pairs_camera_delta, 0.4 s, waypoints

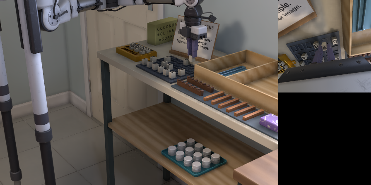R 212 -156 1844, 2 91 41, 57 32 -76, 15. Base. Camera 690, -2 -91 -41

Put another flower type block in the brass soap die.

position x=-111 y=-52 z=+84 rotation rx=-0.1 ry=+0.0 rz=+0.1 grip=-15 | base forward=+0 left=+0 turn_left=+0.0
